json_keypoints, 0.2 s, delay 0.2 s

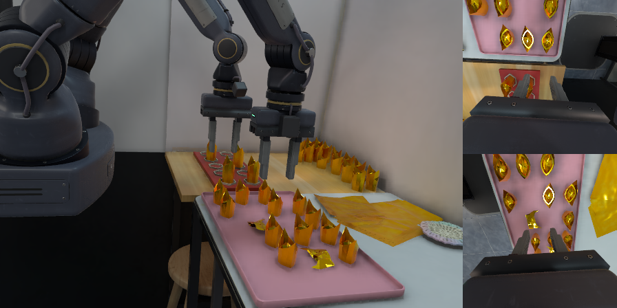R 481 -174 115, 0 0 -100, 100 -2 0, 42. L 424 31 115, 0 1 -100, -100 4 0, 42. Base. Camera 201 -862 322, 26 94 -24, 97 -25 8
{"right": {"points": [481.0, -174.1, 235.3, 450.3, -173.2, 115.2, 512.5, -174.3, 115.4]}, "left": {"points": [423.7, 30.2, 234.7, 393.1, 32.7, 114.7, 454.6, 30.3, 114.8]}, "base": [0.0, 0.0, 0.000]}

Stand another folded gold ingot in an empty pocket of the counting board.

{"right": {"points": [465.3, -269.4, 232.2, 434.4, -267.7, 112.2, 496.5, -269.7, 112.2]}, "left": {"points": [412.1, -68.0, 230.9, 381.3, -65.6, 110.9, 442.8, -68.8, 110.9]}, "base": [-0.1, 0.0, 0.000]}
